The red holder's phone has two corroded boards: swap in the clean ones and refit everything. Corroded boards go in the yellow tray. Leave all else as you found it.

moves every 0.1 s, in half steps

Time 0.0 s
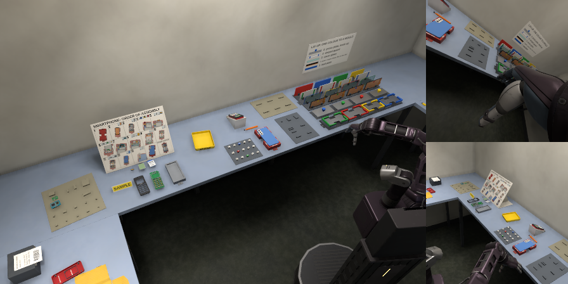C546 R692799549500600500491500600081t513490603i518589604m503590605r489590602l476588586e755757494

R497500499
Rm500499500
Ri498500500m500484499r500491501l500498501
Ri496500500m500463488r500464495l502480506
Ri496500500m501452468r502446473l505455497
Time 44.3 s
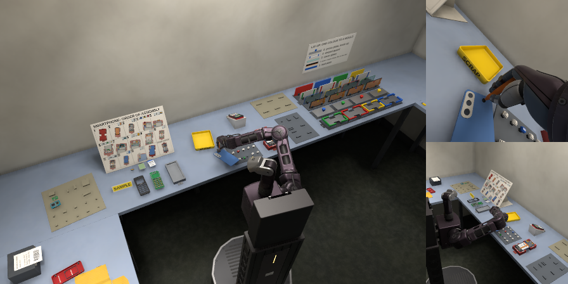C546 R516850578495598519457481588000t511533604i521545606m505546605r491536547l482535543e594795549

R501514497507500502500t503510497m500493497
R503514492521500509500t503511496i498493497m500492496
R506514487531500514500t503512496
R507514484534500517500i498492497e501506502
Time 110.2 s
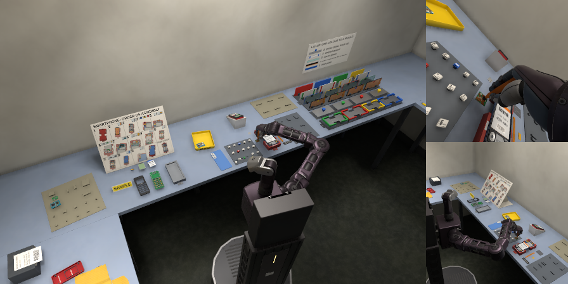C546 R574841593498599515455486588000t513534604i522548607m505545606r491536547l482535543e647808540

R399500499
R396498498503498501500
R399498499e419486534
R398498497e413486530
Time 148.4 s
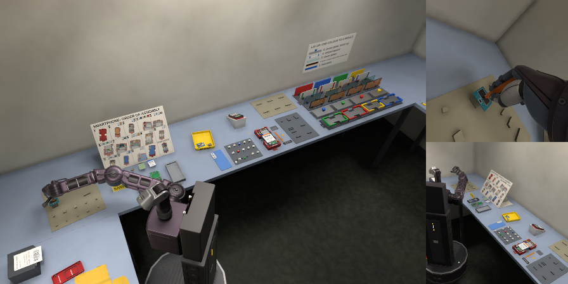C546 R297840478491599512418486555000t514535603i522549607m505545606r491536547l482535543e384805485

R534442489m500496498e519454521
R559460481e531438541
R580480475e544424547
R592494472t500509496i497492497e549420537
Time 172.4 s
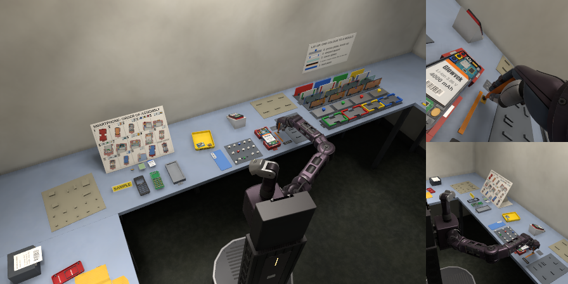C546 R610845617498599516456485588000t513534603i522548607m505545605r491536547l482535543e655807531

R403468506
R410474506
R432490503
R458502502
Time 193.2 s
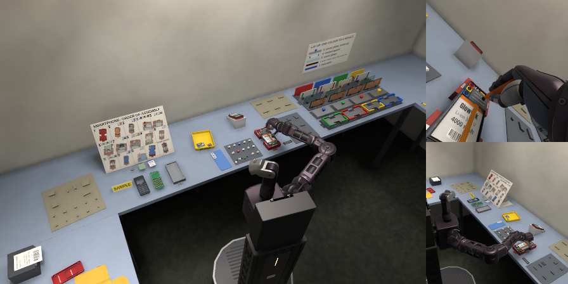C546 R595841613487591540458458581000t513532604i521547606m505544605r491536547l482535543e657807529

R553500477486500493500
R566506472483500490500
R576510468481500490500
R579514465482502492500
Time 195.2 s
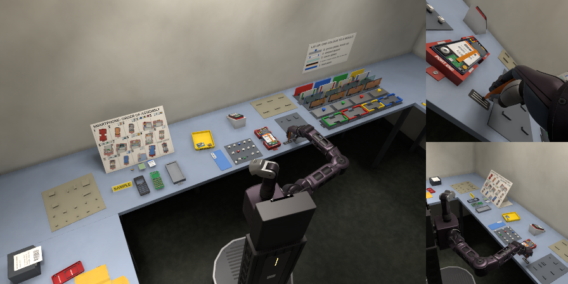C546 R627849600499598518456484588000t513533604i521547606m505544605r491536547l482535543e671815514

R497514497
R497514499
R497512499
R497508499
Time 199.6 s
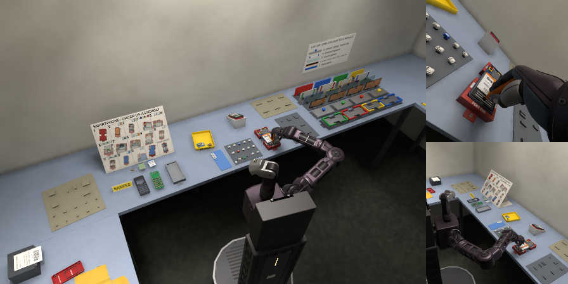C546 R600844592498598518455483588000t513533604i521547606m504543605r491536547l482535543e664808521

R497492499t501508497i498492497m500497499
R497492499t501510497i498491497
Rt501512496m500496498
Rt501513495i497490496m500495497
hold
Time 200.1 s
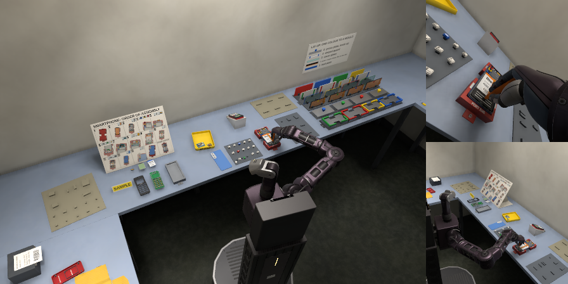C546 R600844592498598518455483588000t513532604i521546606m504543605r491536547l482535543e664808521

R499496498
R499502498
R500506496508502503500
R505506490521502511500
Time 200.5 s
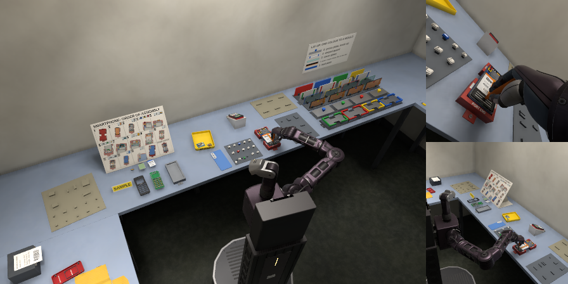C546 R600844592497598521456479588000t513532604i521546606m504543605r491536547l482535543e665809521

R507506484532500515500t500512496i498492497m500496498
R506508483534500517500t501514495i498491497
R503508486529500514500
hold
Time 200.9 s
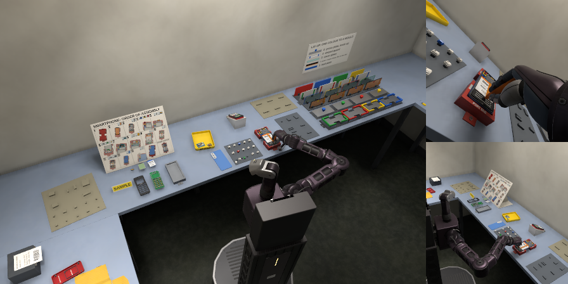C546 R601844589487590541460457581000t513533604i522546606m504544605r491536547l482535543e671817514

R499504496m500495497
R499496498t500511496m500496498
R499490498t500509497i497492497
R499484498
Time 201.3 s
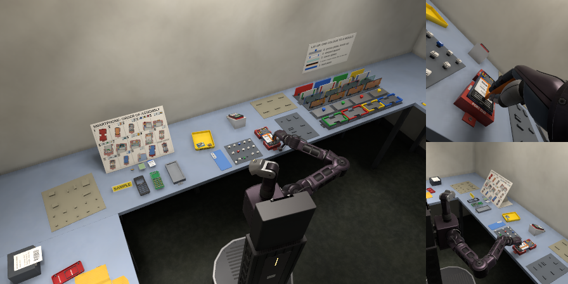C546 R601843589486590542460457581000t513532604i522546606m504544605r491536547l482535543e672817513

R490482495
R475482491m501497498
R453484484497498499500e483470522
R432490480494494496500e468462538
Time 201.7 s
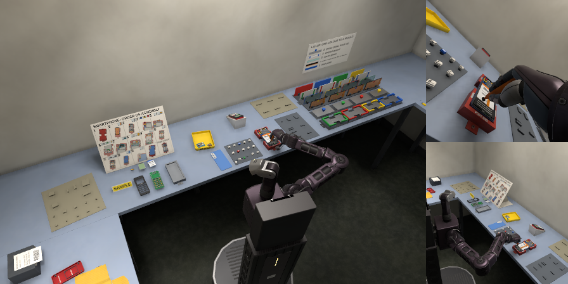C546 R595840587486590540459458581000t513532604i521546606m505544605r491536547l482535543e670815515

R415492475491494493500e457454549
R404498469491494493500e447452555
R399498467491494495500
R399498467492494497500t501511496m499496498
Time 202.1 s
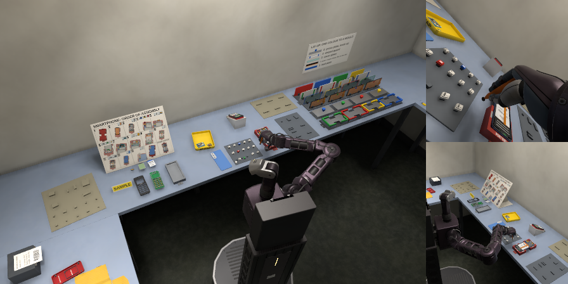C546 R577840581489593534454464581000t513532604i521546606m506544605r491536547l482535543e660805525

R399498469492494497500t501512495i497491496m499495497
R399498469492494497500t501514495i497490496m499494497e418452548
R399498469491494495500e412454543
R399496467491494495500t501511496i497491497m500495498e408460539
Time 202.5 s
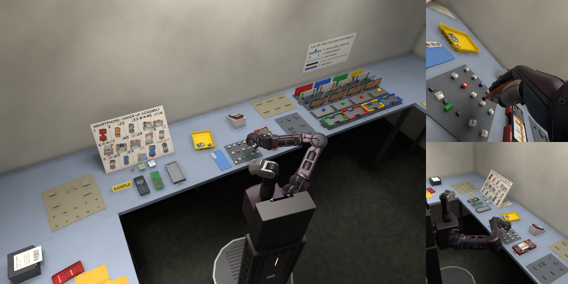C546 R557840575491595529450471581000t513533604i522546606m504544605r491536547l482535543e643796535

R399498467491494495500t500510496i497492497m500496498e406468535
R399498467492494497500t501511496i496491497e404470529
R401498468492494497500t501513495i497490496m500495497e404476523
R401496468492494497500t501509497i497492497m500496498e401482517
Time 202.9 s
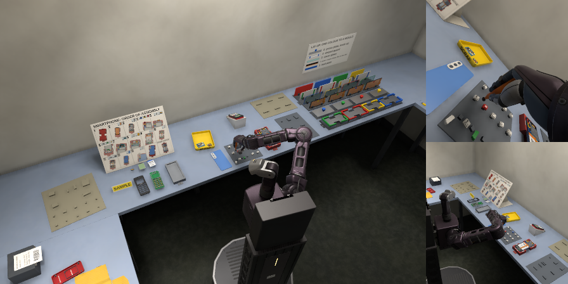C546 R538839568493597523446477581000t513533604i521546606m505544605r491536547l482535543e624790541

R404500469491494495500e403484510
R409504471490494495500
R421514475492494497500m500497498
R438528479
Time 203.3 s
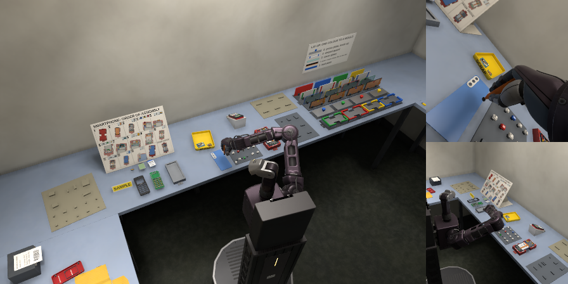C546 R521841563495599516442484580000t513532604i520547606m504543605r491536547l482535543e605788543

R460538486
R479536491
R491526495
hold
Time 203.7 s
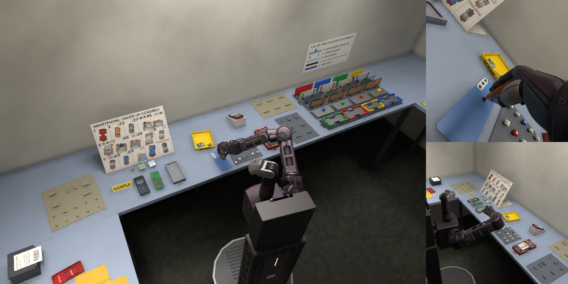C546 R517848561495598517442483580000t513532604i520547606m504543605r491536547l482535543e599792545

Rt500510497
hold
hold
hold
hold
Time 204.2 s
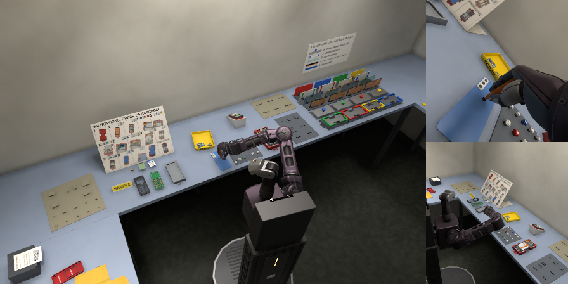C546 R517848561495598517442483580000t513532605i520547606m504544605r491536547l482535543e599792545

hold
R501502497
R501506497
R503512497
R501514497498500501500
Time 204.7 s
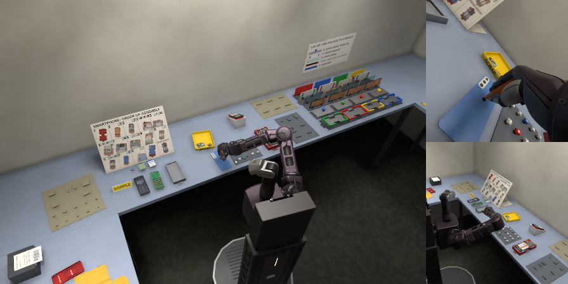C546 R518849561495598517442483580000t513532605i520547606m504544605r491536547l482535543e599793545

R501512497e500502500
R499510498
R499508498t499510496
R499508498
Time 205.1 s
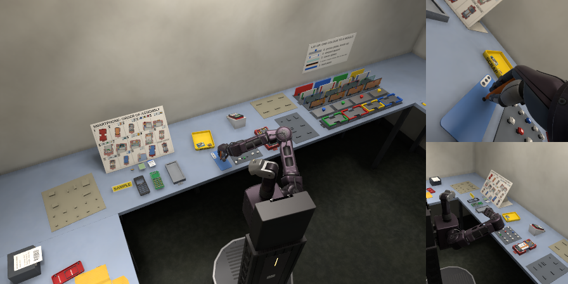C546 R518851561494599516442484580000t513532604i520547606m504544605r491536547l482535543e599793545

hold
Rt500512496i498490497m500496498
R499500498t500513495i498490496
R499492498i498489496m500495498
R497486499i497489496m500495497
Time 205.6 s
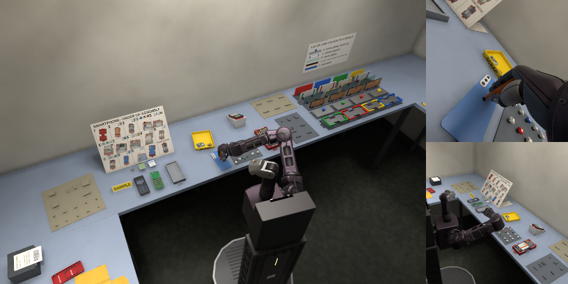C546 R518851561494599516442484580000t513533604i521546606m504544605r491536547l482535543e599793545

R499480498t500509496i497492497m501496498
R502466499
R505450502
R517440510m500497498
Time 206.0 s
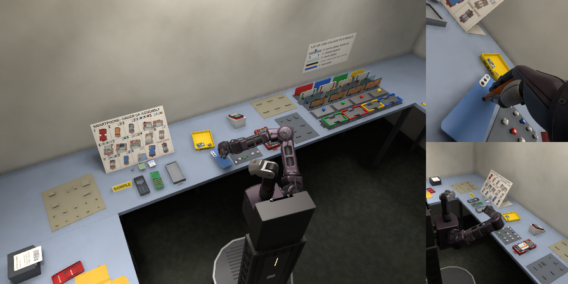C546 R518845561494599516442484580001t513532604i521547606m505544605r491536547l482535543e601790544

R535442518e544472487
R558458533e565484490
R577478543e580502494
R588496549500502500500e588516495
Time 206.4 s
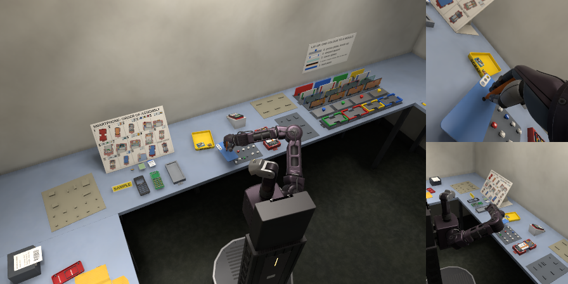C546 R528836567494599516442484580001t513532604i521547606m505544605r491536547l482535543e612787542

R591502552e590520493
R591504550
R591504552
R591504552
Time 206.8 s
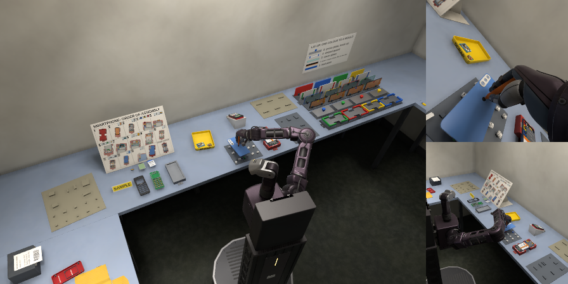C546 R547837578494599516443484580001t513532604i521547606m505544605r491536547l482535543e630792540

R590502553t500511496
R589502551501502497500t500513495i497490496m500496498e563520475
R591502550t500514495
R591502550
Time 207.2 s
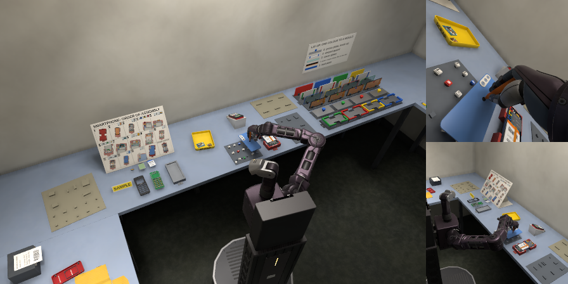C546 R565838589495599516443484581000t513532604i521547606m505544605r491536547l482535543e643797536

R591502550500502500500
R589502551
R588502549
R580506546e526518485
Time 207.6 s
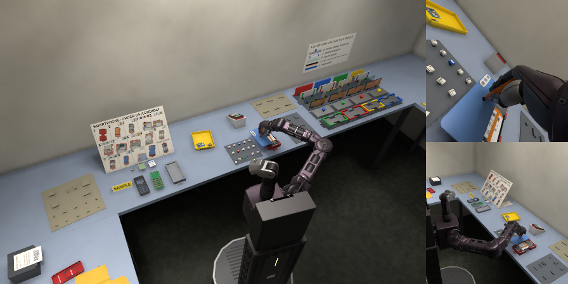C546 R583838600495599516444484581000t513533604i521547606m505544605r491536547l482535543e652803532

R567510538
R544514525
R525516514
R510510505
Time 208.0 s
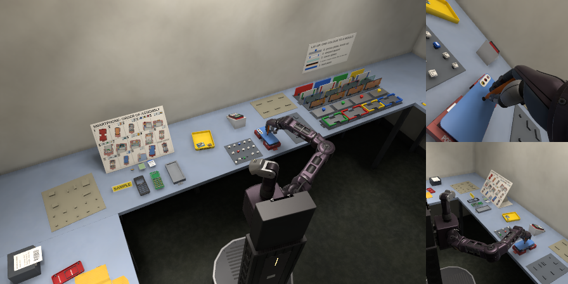C546 R593841606495599516444484581000t513533604i521547606m505544605r491536547l482535543e654806531

hold
R499500498
hold
hold
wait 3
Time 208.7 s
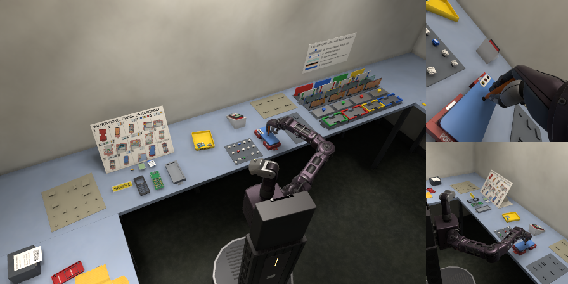C546 R594842606495599516444484581000t513533604i521547606m505544605r491536547l482535543e655806531

R497500499500504500500
R498502501501506502500
R500502500498504507500
R503502501496502512500
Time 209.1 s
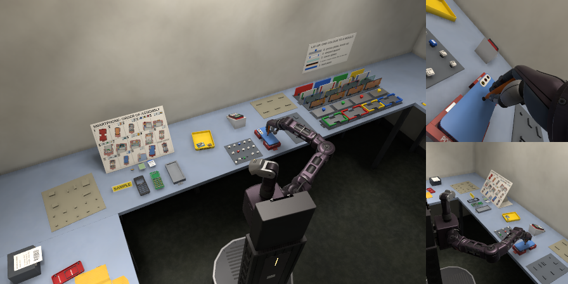C546 R594842606493598516446483583000t513533604i521547606m505544605r491536547l482535543e655807531

R502502499495500510500
R500504500
R500502500
R503500501
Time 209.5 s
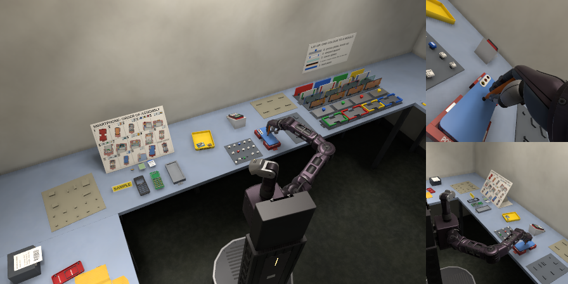C546 R594843607489598514447482583000t513533604i521547606m505544605r491536547l482535543e655808531

R502500499501500497500
R499502496503500492500
R494502496505500490500
R492502497505500491500t499511496i498490497
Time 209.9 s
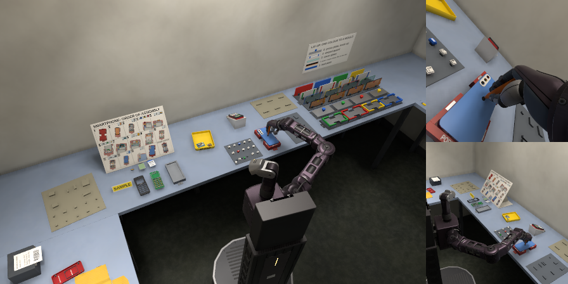C546 R594844606494598516446483583000t513533604i521547606m506544605r491536547l482535543e655808531

R495504498502500495500t499509497i498491497m499497499
R497506497
hold
R497510499t500511496m500496498
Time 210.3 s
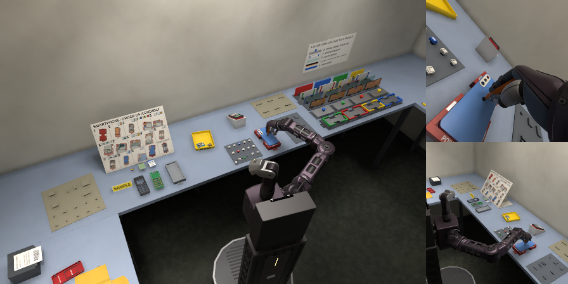C546 R594844606495598517446483582000t513532604i521547606m505544605r491536547l482535543e655807531

R499526498t500513495i497491496m500495497
R499542498t501514495i497490496
R499544498t501513495m500495497
hold
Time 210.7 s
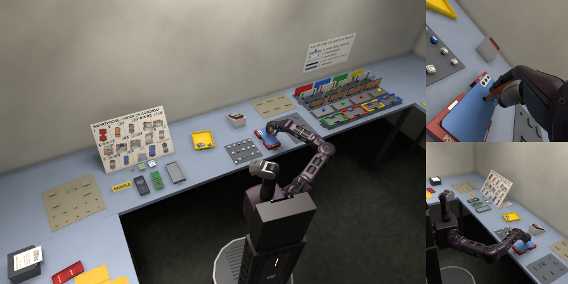C546 R594844606494598519446481582000t512533604i521546606m504544605r491536547l482535543e655808531

R499530503
R499518503
R501508502e497490499
R501500502e497490499
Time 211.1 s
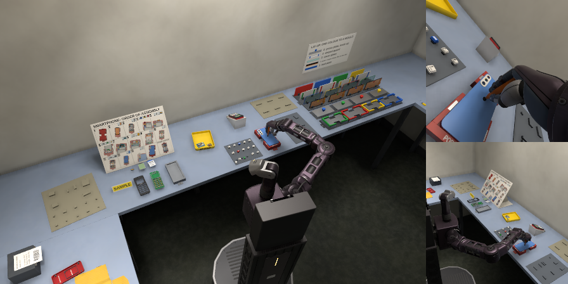C546 R594844606495598517446483582000t512533604i521546606m505545605r491536547l482535543e655807531

R501494502
R500492500
R497492499t502510496i497492497
Rt501508497i498493497m500496498
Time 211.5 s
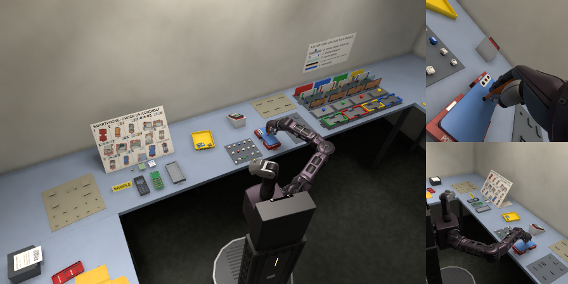C546 R594843606495599517446483582000t512533604i521546606m505544605r491536547l482535543e654807531

hold
R499498498
hold
hold
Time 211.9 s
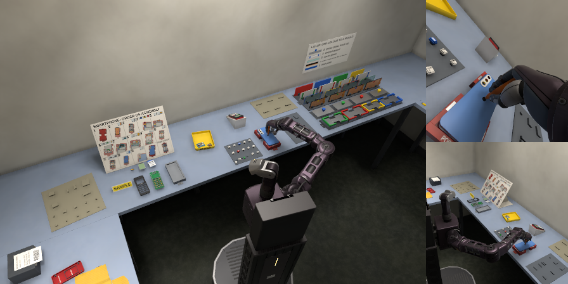C546 R594843606495598517446483582000t513532604i522546606m505544605r491536547l482535543e654806531

R499496498
R499494498
R499488498
R497486499
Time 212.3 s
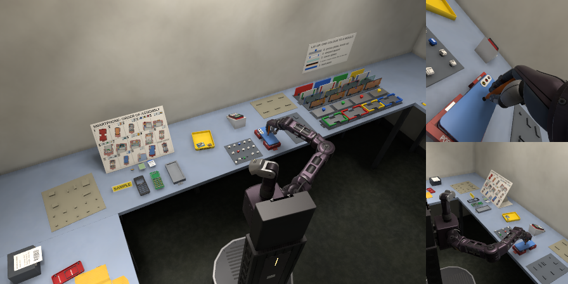C546 R594842606495598517446483582000t513532604i522546606m505544605r491536547l482535543e654806531

hold
hold
R499498498
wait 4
R499500498500498500500
R497502499499494498500
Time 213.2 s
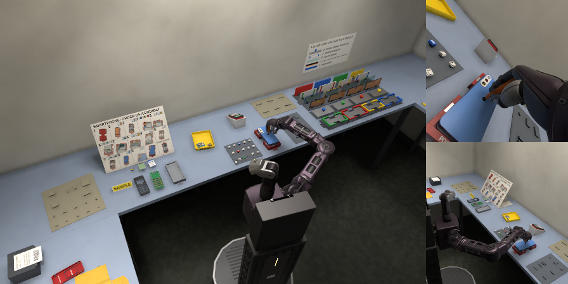C546 R594841606495598517446483582000t513532604i522546606m505544605r491536547l482535543e654806531

R497506497502494493500
R495508498504498488500
R497508497505500490500
R497504497502500495500
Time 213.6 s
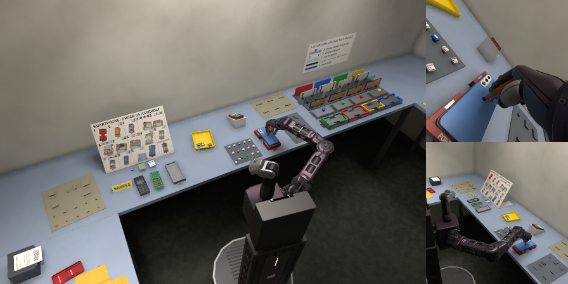C546 R594843606500598518443485581000t513532604i522546606m505544605r491536547l482535543e653806532

R496502495
R494502496
R495502498499500503500
R500502500496500506500
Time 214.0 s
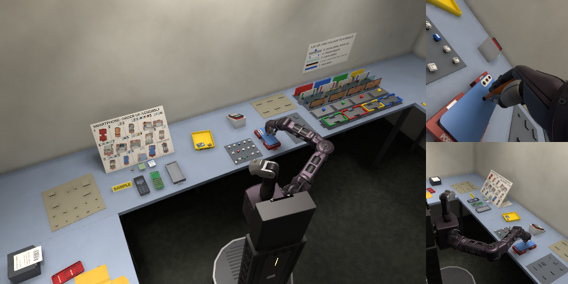C546 R593843606500598518443485581000t513532604i522546606m505544605r491536547l482535543e653806532

R503502501495500509500
R503502501497500508500
R502504499498500505500
R502506499
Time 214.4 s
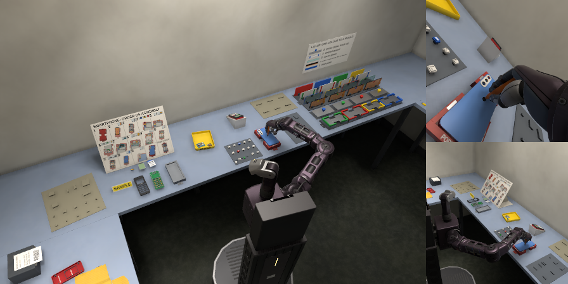C546 R594844606495599515443485581000t512532604i521546606m505544605r491536547l482535543e654807531

hold
R500508500500500500500t501511497i497492498m500496498
R500524500t501512496i497492497m500495498
R499540498t502513495i497491496m500494497
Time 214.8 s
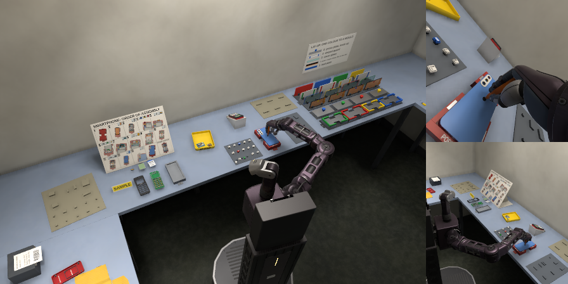C546 R594844606494599516443483581000t512532604i521546606m505544605r491536547l482535543e654808531

R500544500i497491496
R501540502i497491497
R501530502
R501518502
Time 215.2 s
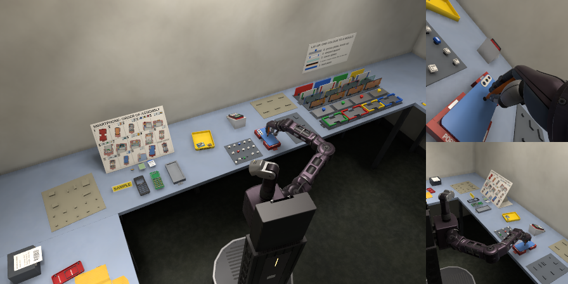C546 R594844606494598517444482581000t512533604i521546606m505545605r491536547l482535543e655808531

R499508503
R499500503
R498496501
R500492500
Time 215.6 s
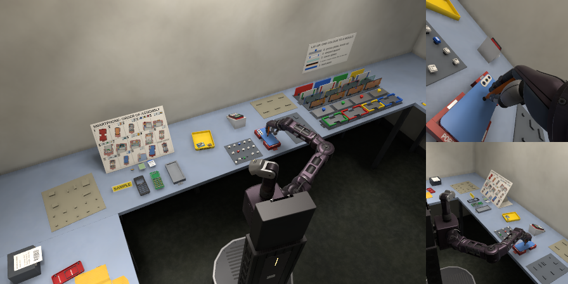C546 R594844606495599515443485581000t513533604i521546606m505544605r491536547l482535543e654808531

Rt501510497i497491497m500495498
Rt501509497i497492497m500496498
R497498499t500508497
hold
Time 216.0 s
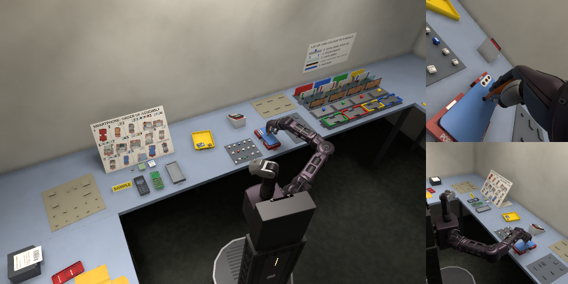C546 R594843606495599515443485581001t513532604i521546606m505544605r491536547l482535543e654808531

Rt501509497i498493497
R499496498
R499494498
R499490498e499490498
R499488498
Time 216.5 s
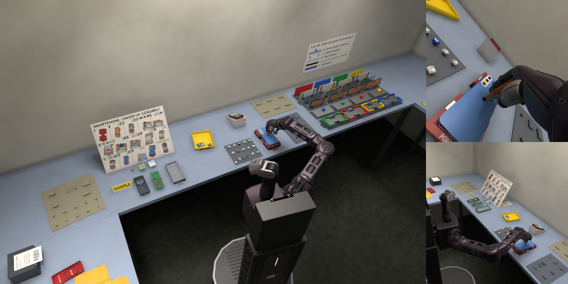C546 R594843606495599515443485581001t513532604i521547606m505544605r491536547l482535543e654807531

R497488497
hold
R497496499
R499498498
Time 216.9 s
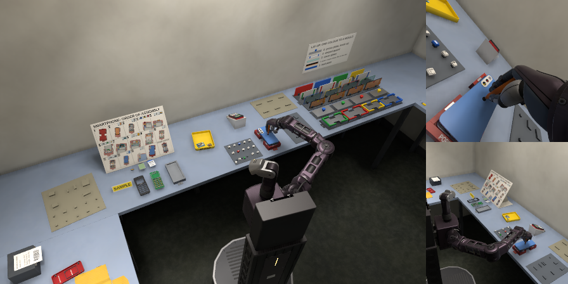C546 R594841606495599515443485581001t513532604i521547606m505544605r491536547l482535543e654806531

hold
hold
hold
hold
R499500498500496500500
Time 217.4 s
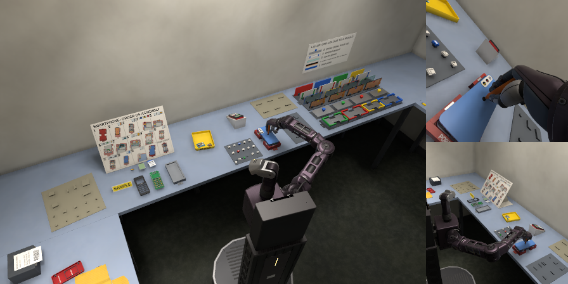C546 R594841606495599515443485581001t513532604i521547606m505544605r491536547l482535543e654806531

R500502500501490502500
R501506502497492508500
R503510501494496511500
R502508499495500510500
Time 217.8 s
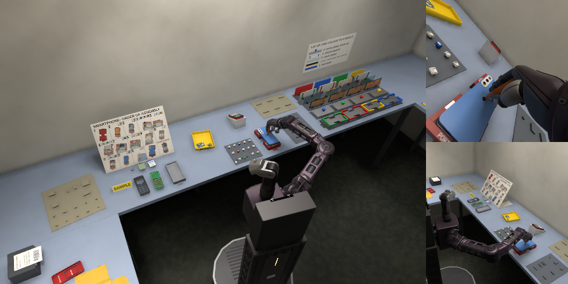C546 R594842607490599512440484579001t513532604i521547606m505544605r491536547l482535543e654808531

R499504498
R502502499
Rt499510497i498493498
R502502499500500496500
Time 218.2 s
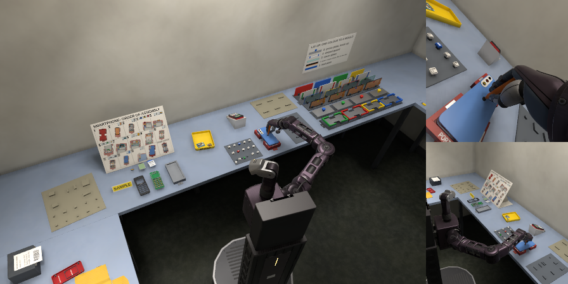C546 R594843607488598512441483579001t513532604i521547606m505544605r491536547l482535543e655809531

R497502499503500492500
R495502498505500490500
R494504496505500491500
R494504496502500495500
